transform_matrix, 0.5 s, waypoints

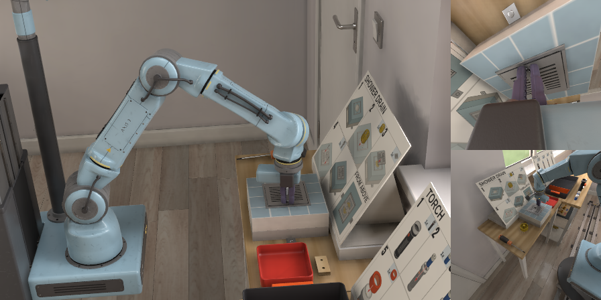R 579 -92 88, 1 0 -100, -97 24 -1, 7. Base. Camera 404 -1583 1078, 1 87 -49, 100 -5 -5
matrix: -0.236 -0.972 0.008 0.579 -0.972 0.236 0.004 -0.092 -0.006 -0.006 -1.000 0.088; gripper: 0.007
base: 0.000 0.000 0.000

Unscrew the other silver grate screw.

matrix: 0.768 -0.640 0.004 0.577 -0.640 -0.768 0.003 -0.088 0.001 -0.004 -1.000 0.088; gripper: 0.000
